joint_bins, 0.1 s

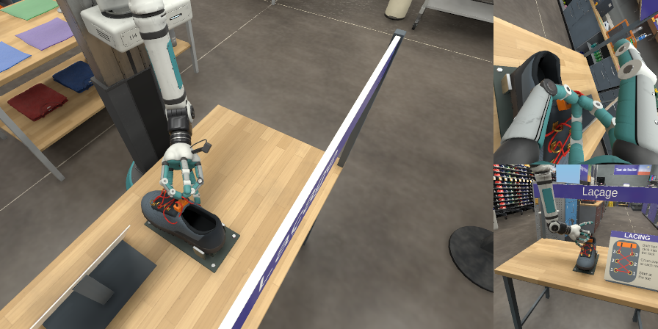R joints 19 58 110 -153 59 -96, 647 -305 199, 67 -65 -36, -69 -72 0, 3, tips 0 -7 134, 90 -29 145, 8 7 135, -4 9 136, -90 -29 145. Torso joints 859. Base. Camera 1028 -482 849, -39 46 -80, 76 65 0

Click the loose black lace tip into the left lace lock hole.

128 127 128 129 125 127 0 128 128 128 128 128 128 128 128 128 128 128 128 128 128 128 128 128 128 128
